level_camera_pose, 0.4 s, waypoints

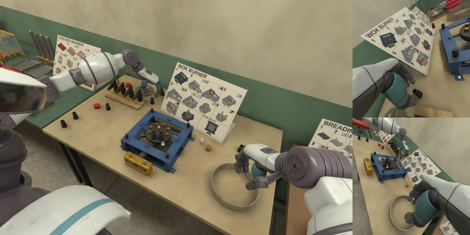R 255 528 318, 0 100 0, -13 0 99, 35, tips 22 30 153, 34 86 155, 9 86 155. L -107 696 961, 0 100 0, -100 0 -5, 34, tips 21 -31 153, 34 -85 155, 9 -86 154. Base. Camera 768, 4 68 74, 100 -6 0
R564632329500600500487500599035t500500500i500500500m500500500 L473674490500600500400500495034t500500500i500500500m500500500 B500500500

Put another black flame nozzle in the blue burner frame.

R564632329500600500487500599036i500501500 L474675490500600501400500496029t500496500i500504500m501503500
